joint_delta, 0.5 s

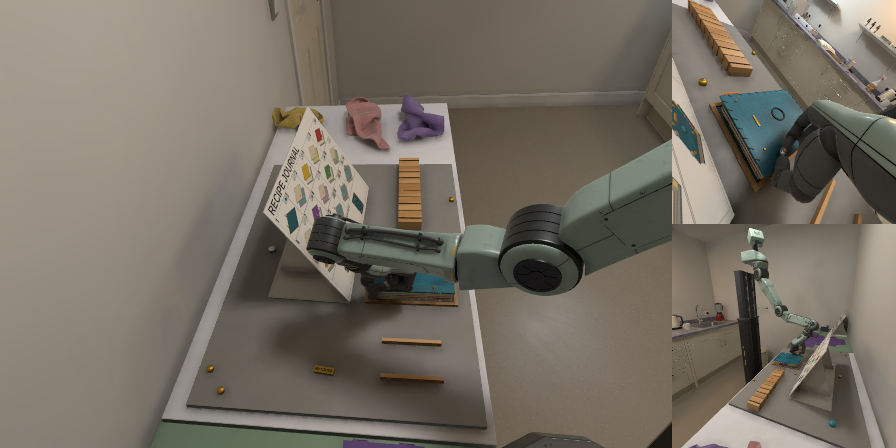R joints 18 31 50 -29 -107 130, 521 -261 47, -2 -2 -100, -87 -49 3, 5, tips 22 38 129, 24 69 130, 8 54 76, -13 52 68. Torso joints 828. Base. Camera 499 372 817, 15 -73 -67, -99 -12 -8

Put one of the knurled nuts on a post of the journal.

R501500501502499497504t500496500i499504499m500500500r500500501 B500500500
